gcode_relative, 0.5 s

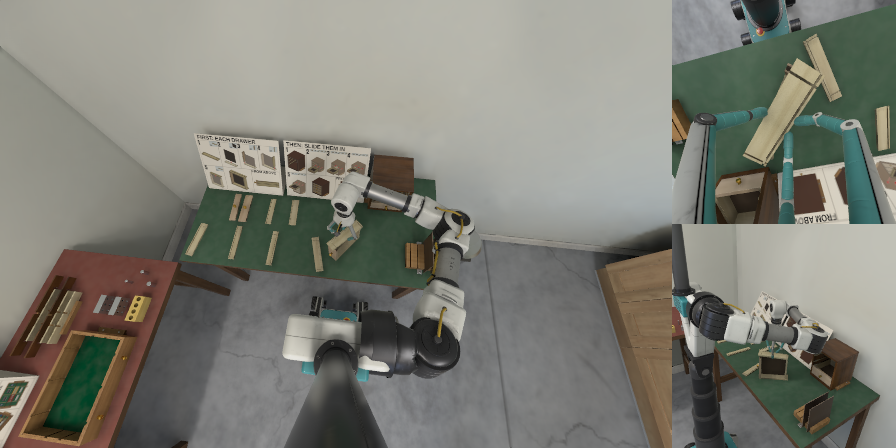R 431 17 171, -4 -1 -100, 68 73 -3, 39, tips 0 -34 199, 13 17 196, -14 17 196. Base. Camera 37 1 1182, 39 5 -92, 12 -99 0

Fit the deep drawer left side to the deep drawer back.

G91 G1 X0.2 Y-0.4 Z-0.3 A0.0 B0.0 C0.0 S43.8
M100 (thumb) 0.0 -25.7 5.2
M100 (index) 10.0 15.8 4.3
M100 (middle) -11.2 14.9 4.3
